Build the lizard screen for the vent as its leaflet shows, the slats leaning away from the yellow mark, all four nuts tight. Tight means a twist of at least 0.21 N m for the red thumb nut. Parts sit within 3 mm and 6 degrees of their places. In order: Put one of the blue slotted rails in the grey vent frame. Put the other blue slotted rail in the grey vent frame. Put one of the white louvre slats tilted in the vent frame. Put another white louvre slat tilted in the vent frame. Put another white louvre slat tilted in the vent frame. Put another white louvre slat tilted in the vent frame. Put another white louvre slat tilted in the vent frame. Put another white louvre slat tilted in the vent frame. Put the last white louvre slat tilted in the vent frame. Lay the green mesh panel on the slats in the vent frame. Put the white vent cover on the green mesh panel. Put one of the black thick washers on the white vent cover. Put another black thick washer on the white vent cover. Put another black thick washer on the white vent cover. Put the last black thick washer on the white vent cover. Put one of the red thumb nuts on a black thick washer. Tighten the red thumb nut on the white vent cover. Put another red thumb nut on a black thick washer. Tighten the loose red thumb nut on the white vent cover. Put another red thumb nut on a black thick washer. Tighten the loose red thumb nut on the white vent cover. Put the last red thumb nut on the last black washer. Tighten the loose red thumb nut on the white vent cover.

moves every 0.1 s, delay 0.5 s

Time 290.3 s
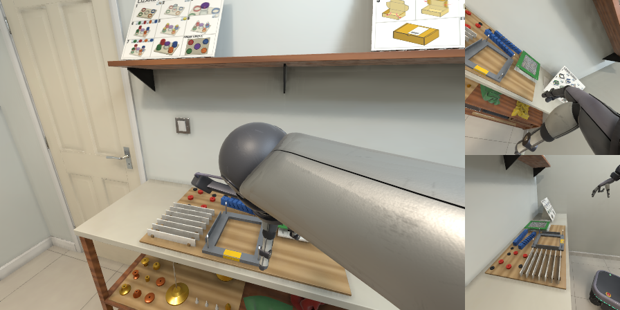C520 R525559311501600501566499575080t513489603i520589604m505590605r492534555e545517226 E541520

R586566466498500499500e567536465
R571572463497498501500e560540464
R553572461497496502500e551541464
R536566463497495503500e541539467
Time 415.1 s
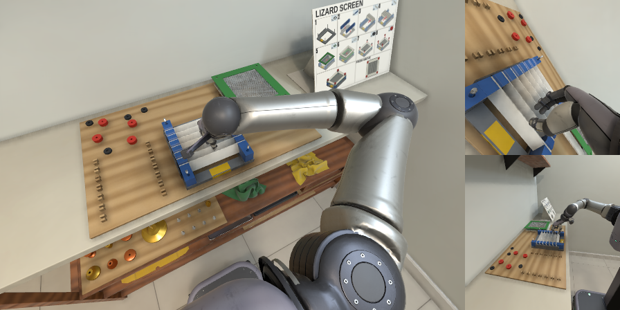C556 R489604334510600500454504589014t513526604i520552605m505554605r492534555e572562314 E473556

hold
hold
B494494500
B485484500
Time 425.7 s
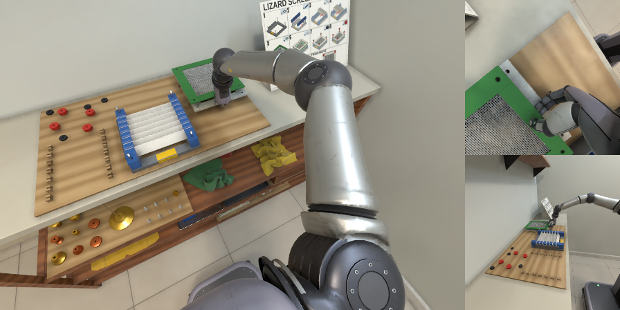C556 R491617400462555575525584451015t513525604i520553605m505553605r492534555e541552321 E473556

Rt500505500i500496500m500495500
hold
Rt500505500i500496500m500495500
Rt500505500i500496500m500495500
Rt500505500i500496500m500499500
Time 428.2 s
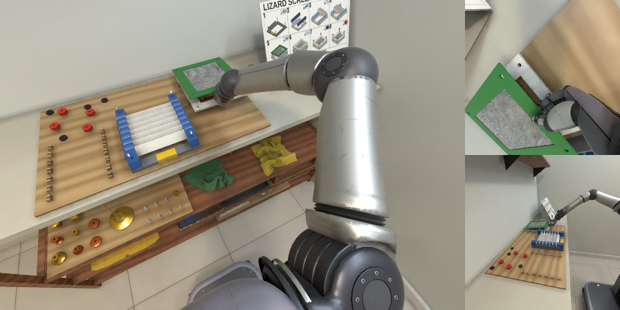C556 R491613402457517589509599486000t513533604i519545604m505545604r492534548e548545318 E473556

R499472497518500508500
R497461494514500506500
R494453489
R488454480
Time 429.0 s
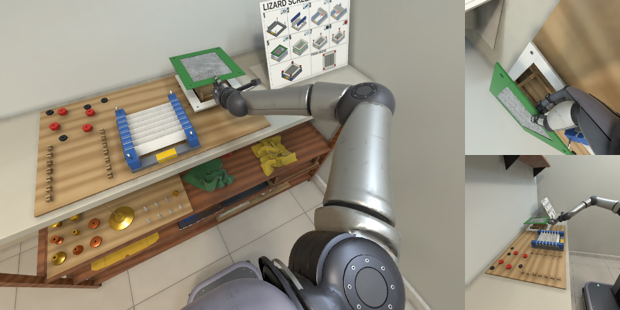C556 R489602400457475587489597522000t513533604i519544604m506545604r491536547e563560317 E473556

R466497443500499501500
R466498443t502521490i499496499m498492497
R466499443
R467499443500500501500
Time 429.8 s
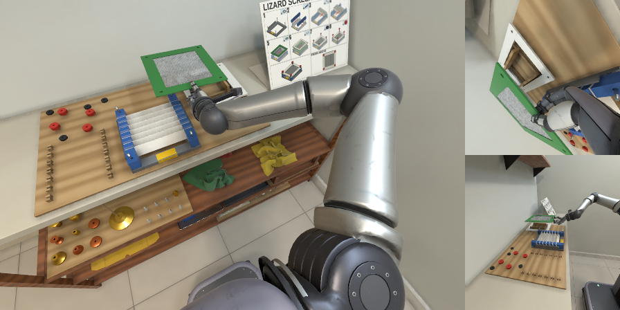C556 R472590370457473586487596523000t513533604i519545604m505545604r491536547e559552318 E473556

R472511452
R478520462
R484527473
R490529483501500501500
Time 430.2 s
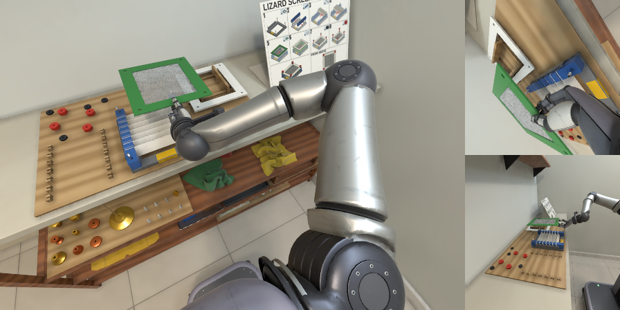C556 R463590355457473586486596523000t513533604i519545604m505545605r491536547e551551320 E473556

R494525490
R497518494
hold
hold
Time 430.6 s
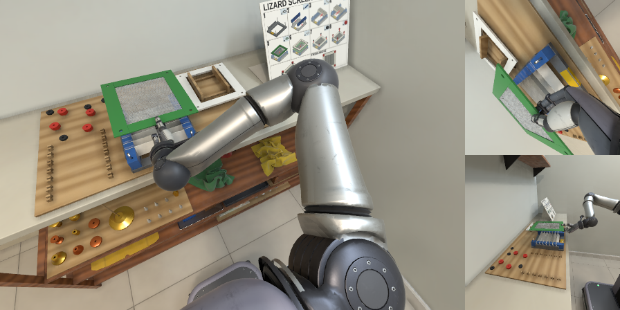C556 R454595339457473586485596523000t513533604i519545604m505545605r491536547e534552321 E473556

Rt501521490m499493497
hold
hold
R500504499502500499500
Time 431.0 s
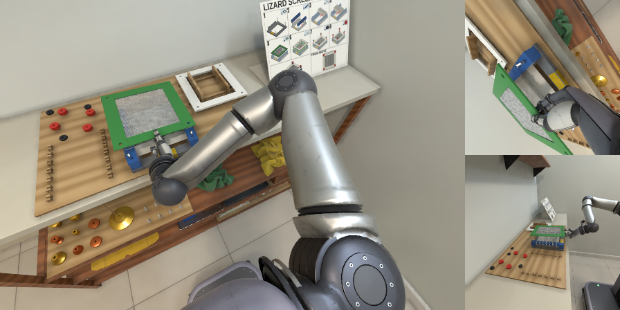C556 R452602337457472586485596523000t513533604i519545604m505545605r491536547e529557322 E473556

R501509498503501497500
R501513498505502496500
R501514497505503495500
R501510498
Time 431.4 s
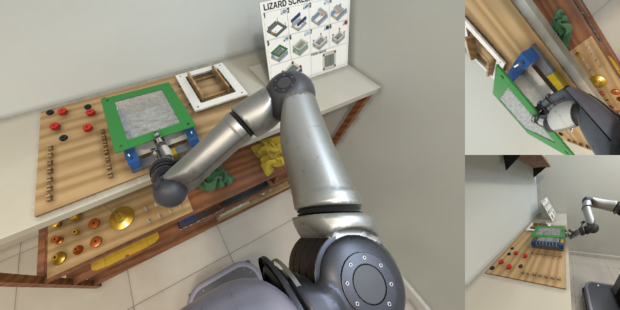C556 R452603337457472586485596523000t512533604i519545604m504545605r491536547e529557322 E473556

hold
hold
hold
hold
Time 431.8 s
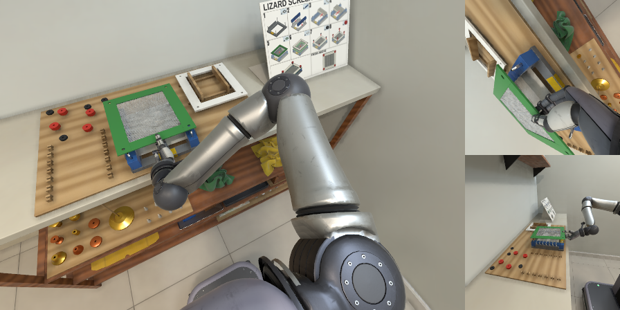C556 R453605337458471586488596526000t512533604i519545604m504545605r491536547e528558322 E473556

R499501499501502501500
R499503499501503501500
R499503499501503501500
hold
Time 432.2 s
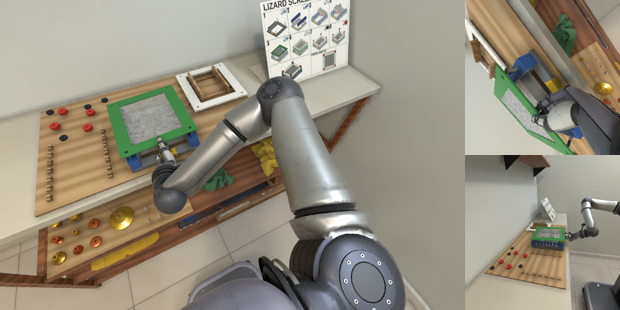C556 R453608337458470586491595529000t512533604i519545604m504545605r491536547e525560322 E473556

R500499499
hold
hold
hold
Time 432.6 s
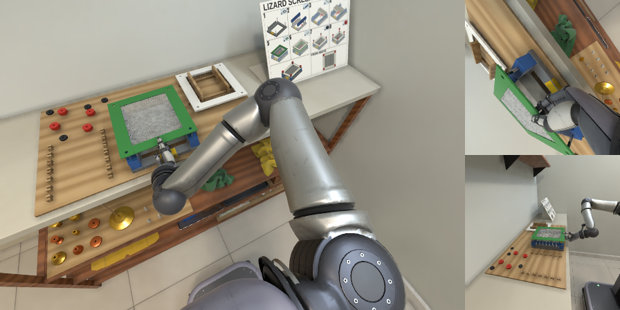C556 R453608337460470587491595529000t512533604i519545604m504545605r491536547e524561322 E473556

R500500499t501521490i500495498
R500501500500501500500
R500502500
R500501500
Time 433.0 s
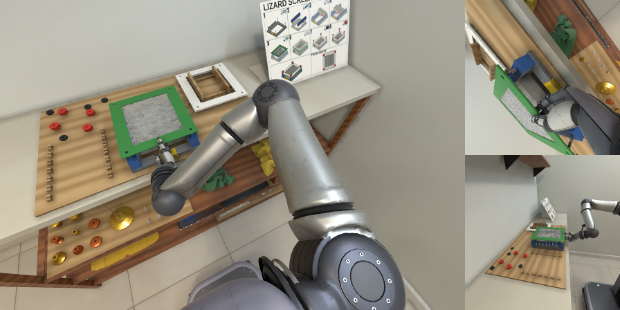C556 R453609337461470587491595529000t512533604i519545604m504545605r491536547e524561322 E473556

R499501500
hold
R498501499
R498500497
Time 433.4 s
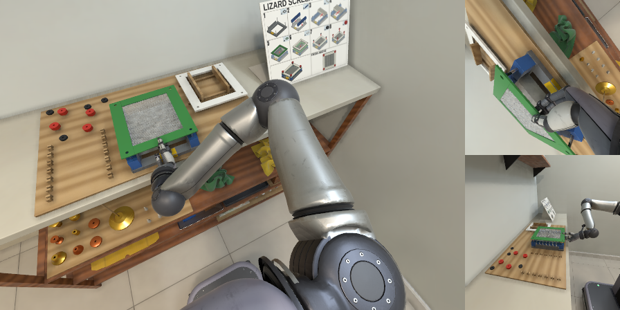C556 R453609337461470587491595529000t512533604i520545604m504545605r491536547e524561322 E473556

R499500497
R501500497
R501500499
R501501500
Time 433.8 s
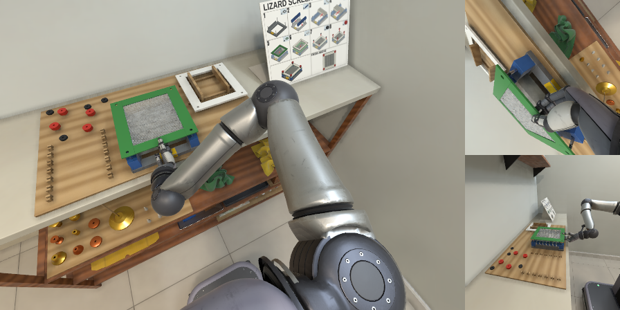C556 R453609337462470587491595529000t512533604i520545604m504545605r491536547e523562322 E473556

R500502500
R500503500
Rt500522489m501494497
R499501499
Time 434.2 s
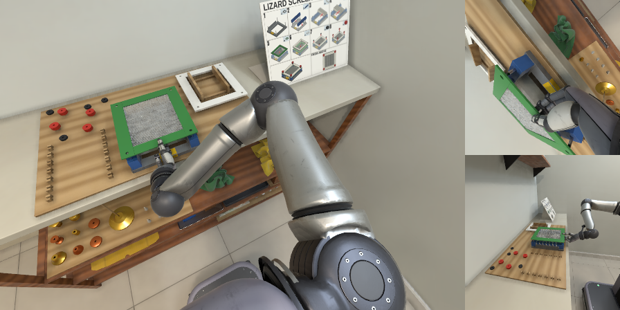C556 R453610336462470587491595529000t512533604i520545604m504545605r491536547e523562322 E473556

hold
hold
hold
R499500499500500503500
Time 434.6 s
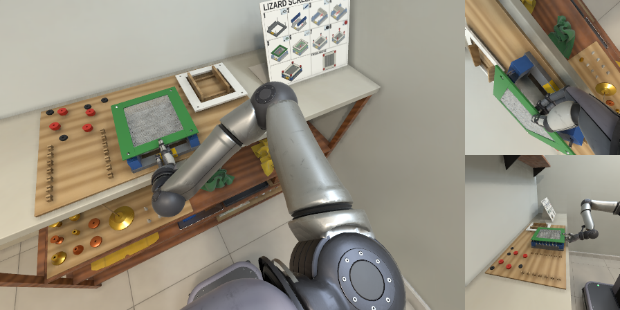C556 R453611337462470587491595529000t512533604i520545604m504545605r491536547e523562322 E473556

R499502499499500504500
R500502499499500504500
R501502500
R500501500
R499501500t501521490m499492497
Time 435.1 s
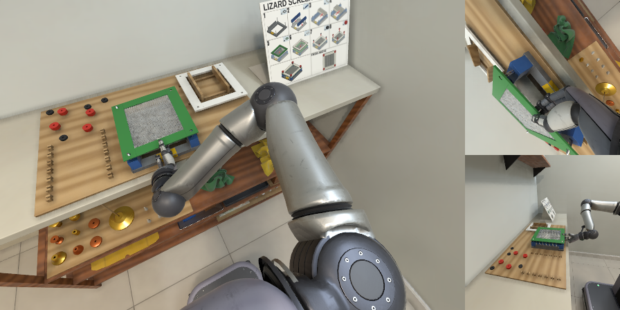C556 R453611337462470587491595529000t512534604i520545604m506546605r491536547e523563322 E473556

R498500499
R498500498
R499500497
R501500498
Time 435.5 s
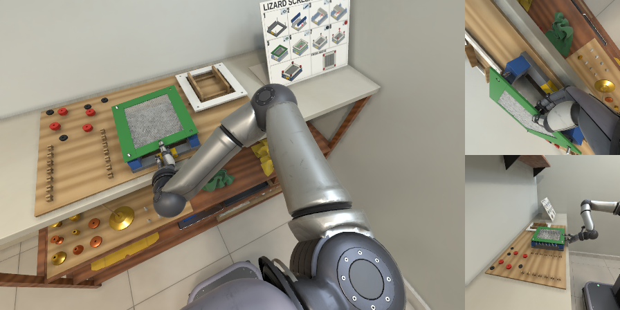C556 R453612337463470588488595528000t512534604i520545604m506546605r491536547e523564322 E473556

hold
R501501500
R500503500
R499505500
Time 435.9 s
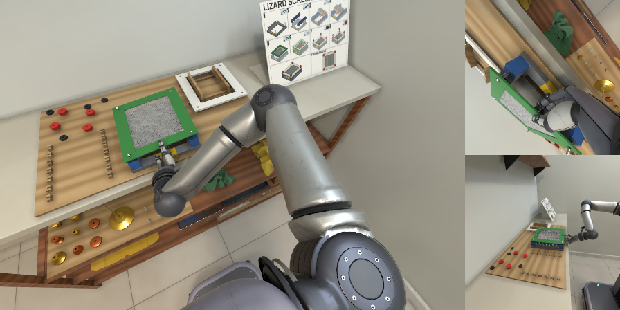C556 R453612337463470588488595528000t512534604i520545604m506546605r491536547e523564322 E473556

R499504499
hold
Rt502521490m499491497
hold
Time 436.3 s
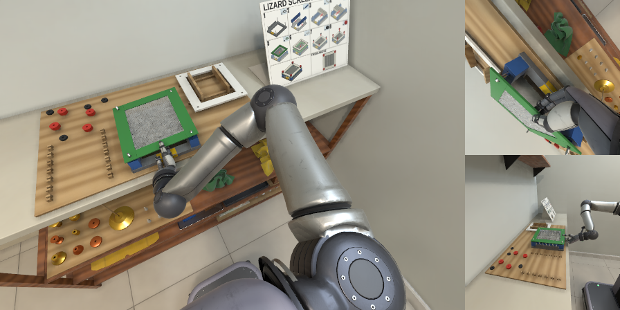C556 R453612337463470588488595528000t512534604i520545604m506546605r491536547e523564322 E473556

hold
hold
R500496499499500501500
R500493499499500502500
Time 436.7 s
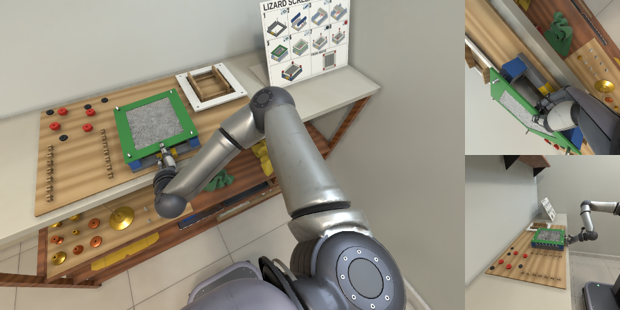C556 R453614337463470588487595528000t512534604i520545604m506546605r491536547e523565322 E473556

R500491499499500503500
R500491499499500503500
R500493499
R500495499
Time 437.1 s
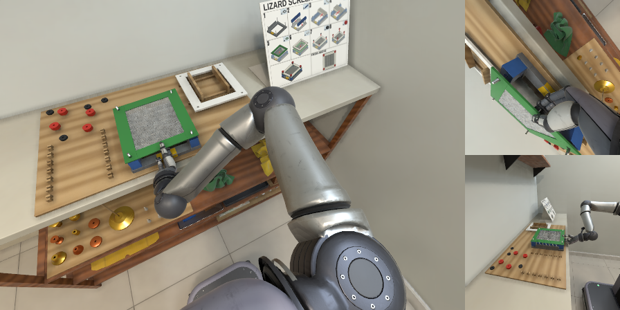C556 R453614337463470588488595528000t512534604i520545604m506546605r491536547e523565322 E473556

hold
hold
hold
R499500499
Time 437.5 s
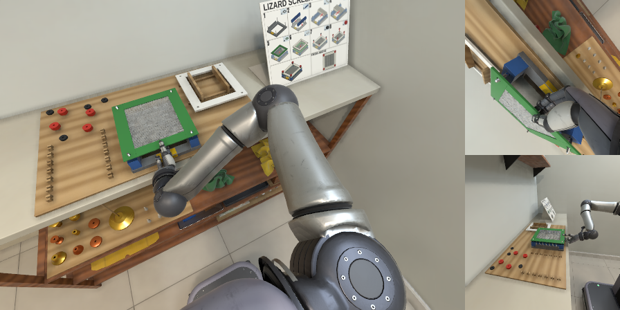C556 R453612337464470588485595526000t512534604i520545604m506546605r491536547e524564322 E473556

R499501499t503521490m499491496
R500502500
hold
R500501500
R499501500
R498501499
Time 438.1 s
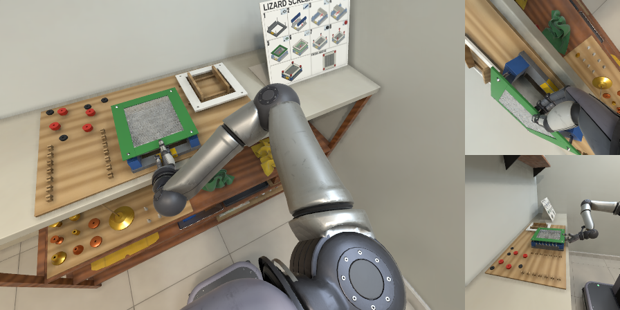C556 R453611337464471588485595525000t512534604i520545604m506546605r491536547e525564322 E473556

R498501498
R499500497
R501500497
R501500498
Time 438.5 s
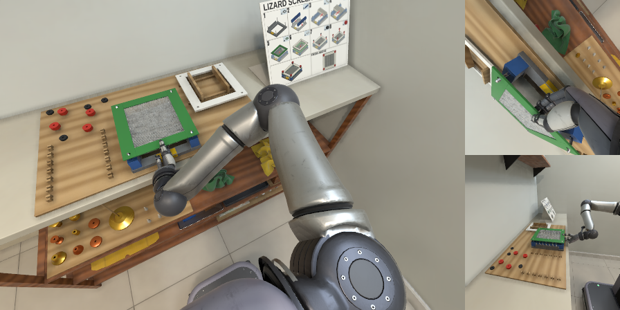C556 R453612337464471588485595526000t512533604i520545604m506546605r491536547e524564322 E473556

R501501500
R500503500
R500504500
hold
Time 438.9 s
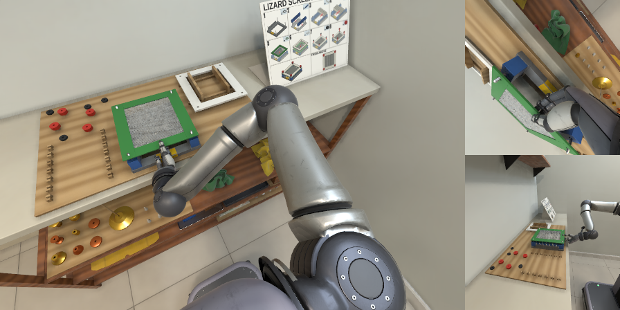C556 R453612336464471588485595525000t512533604i520545604m506546605r491536547e524564322 E473556

R499502499
hold
hold
hold
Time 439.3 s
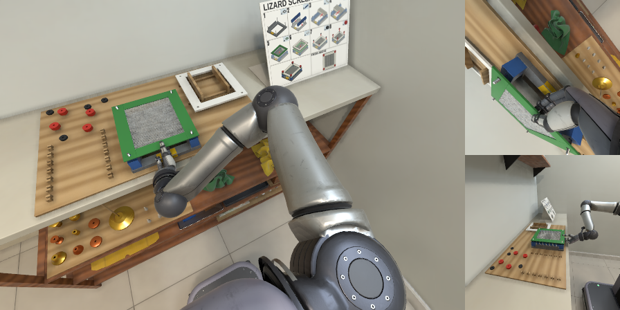C556 R453613337464471588485595525000t512533604i520545604m506546605r491536547e524565322 E473556

R500499499498499500500
R500499499495499499500
R500499499492499497500
R500499499489500495500e508489501
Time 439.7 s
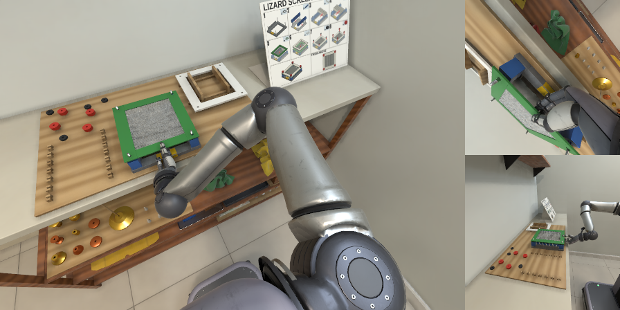C556 R453614337464471588485595526000t512533604i520545604m506546605r491536547e524565322 E473556

R500499499487499494500
R500498499486499494500
R500497499486499494500
R500497499485499494500
R500497499485500494500
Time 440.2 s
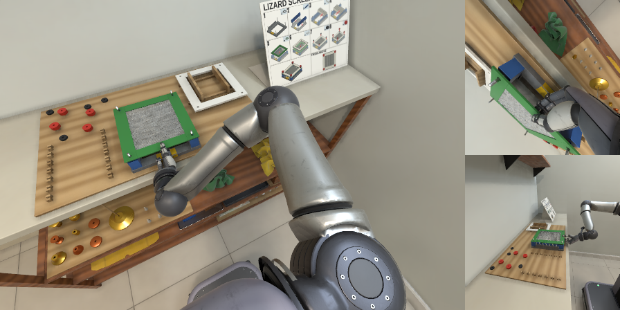C556 R453614337462476590486597520000t512534604i520545604m506546605r491536547e526564322 E473556

R500497499485500494500
R499498499488499495500
R499498499490499496500
hold
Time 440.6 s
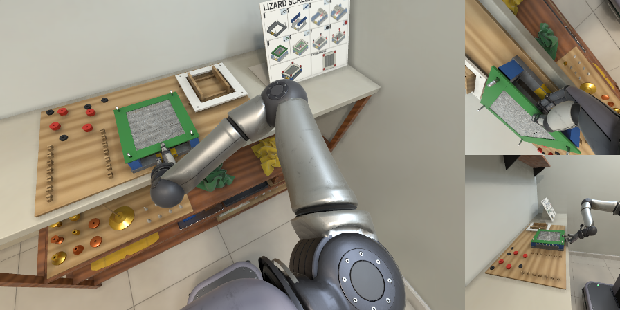C556 R453615337461493592493600505000t513534604i520545604m506546605r491536547e529560322 E473556

hold
R500499499499500499500m499490495
hold
hold
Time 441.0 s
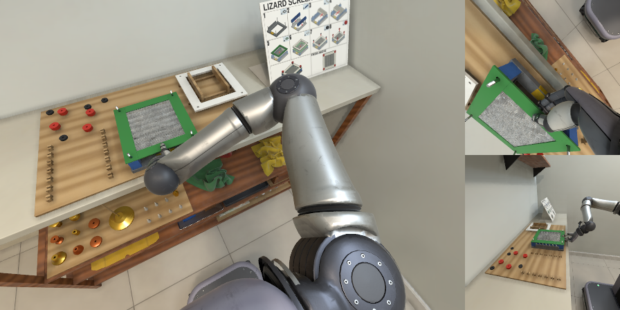C556 R453615337460508591499600491000t513535604i520546605m506546606r491536547e531558322 E473556

hold
hold
hold
R499500499t501510496i499497499m499494497
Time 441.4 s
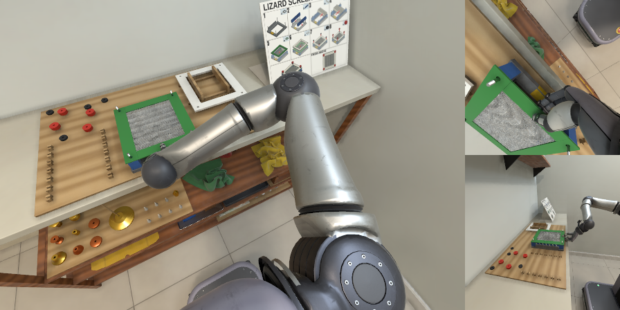C556 R453615337460514591501599485000t513535603i520546605m506546606r491536547e532558322 E473556

Rt499500500i500499500m500499500
Rt500499500i500501500m500501500
Rt500498500i500503500m500503500
Rt500497500i500504500m500504500
Rt500495500i500506500m500506499r500499502
Rt500495500i500504500r500499504
Ri500502500m499502499r500499505
Rt500498500m499500500r501499505
Rr501499504
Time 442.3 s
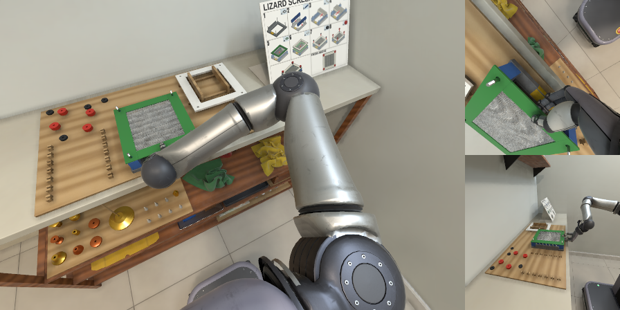C556 R453615337460514591501599485003t512533604i520548605m506548606r491536547e531558322 E473556

R500499498
R502499496t500499501
R503499492r500500501
R506499488
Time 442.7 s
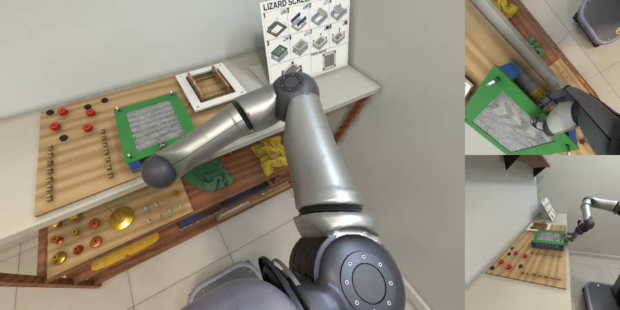C556 R453615337460514591501599485013t512528604i520553605m506554605r491535551e531558322 E473556

R507499485
R508499483
R507495483
R507487484
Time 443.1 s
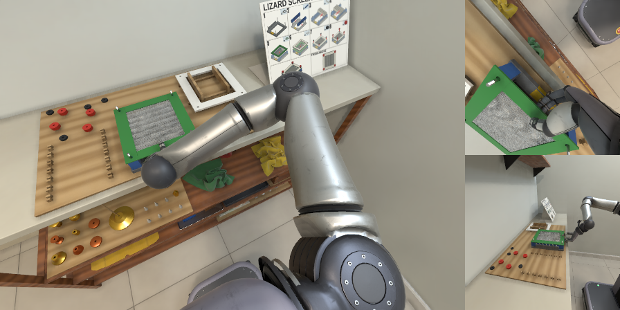C556 R453615336460514591501599485014t512527604i520553605m505553605r492534555e531558322 E473556

R505478487
R504470490
R503466492
R503463493
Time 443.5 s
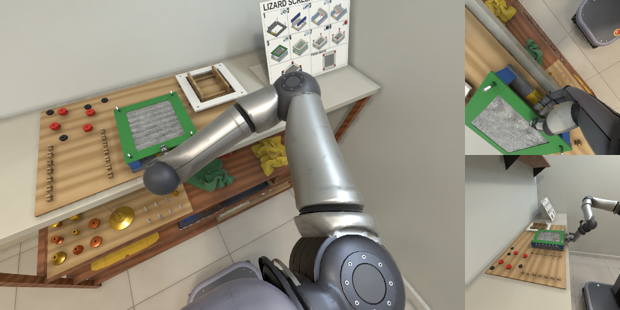C556 R455614332460514591501599485014t512526605i520553605m505553605r492534555e532557322 E473556

R502466494
R502472495
R501480497
hold
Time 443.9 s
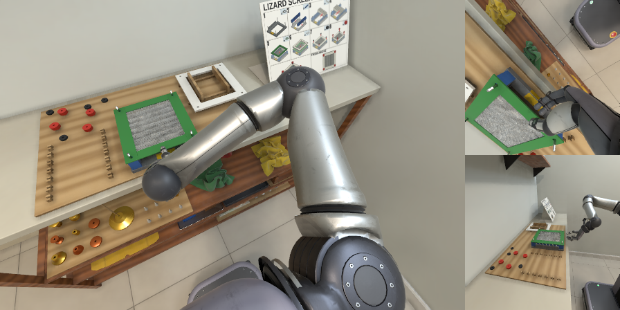C556 R457609328460514591501599485014t512526605i520553605m505553605r492534555e533554322 E473556

hold
hold
hold
hold
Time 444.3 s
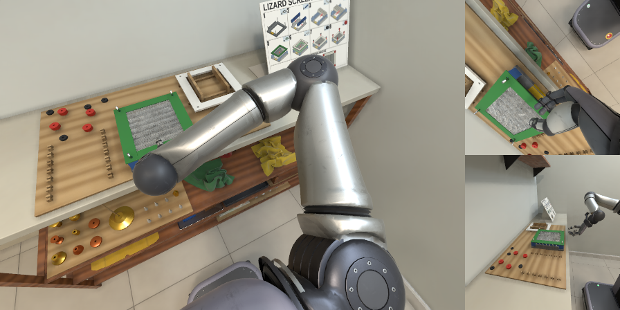C556 R458599326460514591501599485014t512526605i520553605m505553605r492534555e536549321 E473556

R495498502501499501500
R486493510504495504500
R472485521509489507500
R459475534516481510500
R449463545525474511500
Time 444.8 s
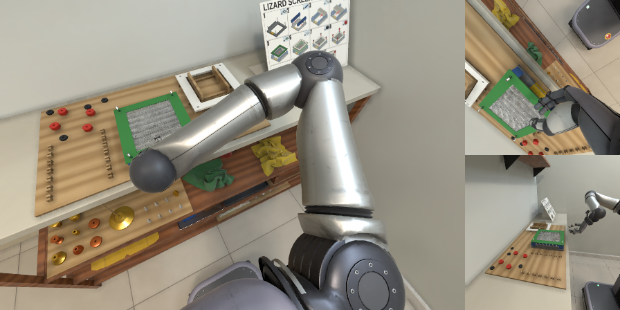C556 R458596326460514591501599485014t512526605i520553605m505553605r492534555e536547320 E473556

R445451552534469509500
R448443553543465505500
R455441549551463499500
R465447542556464492500
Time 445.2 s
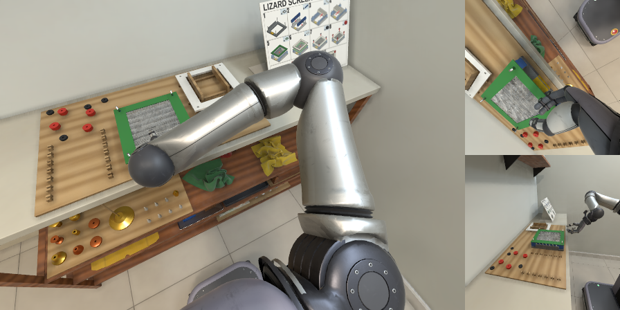C556 R451592332451505587496600493014t512526605i520553605m505553605r492534555e536547320 E473556

R476458534558467485500e510504501
R485472527555471481500
R493486520548477480500
R498495515537483482500
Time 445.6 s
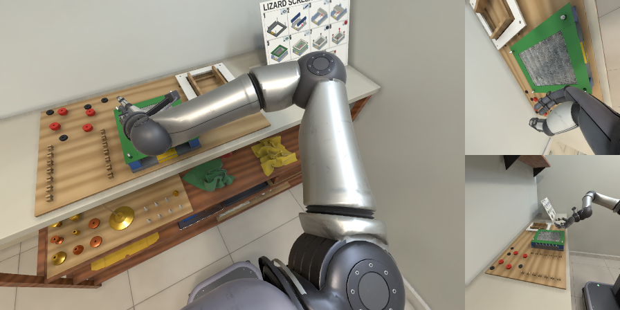C556 R433575347426469559485594529014t512526605i520553605m505553605r492534555e538547320 E473556

R500500509525489487500
R500500504514494492500
R500500501
hold
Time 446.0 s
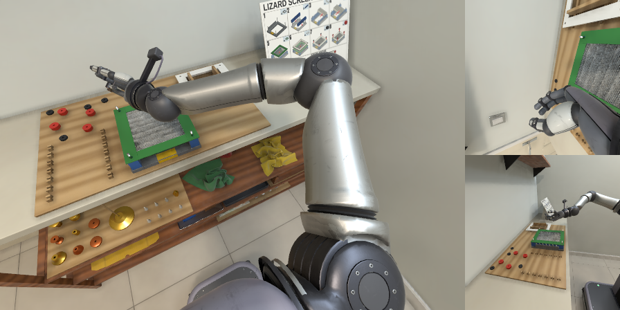C556 R426564356408463510481566573014t512526605i520553605m505553605r492534555e541548320 E473556

hold
hold
R499499499501499499500
R500501502506498496500
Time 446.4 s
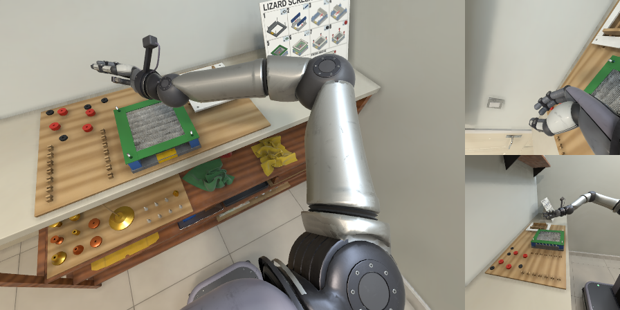C556 R426564358404473494480552583014t512526605i520553605m505553605r492534555e542549320 E473556

R502506506515494490500
R507513513526490481500
R515525523537486470500
R528538534545483459500
R545553546550481448500
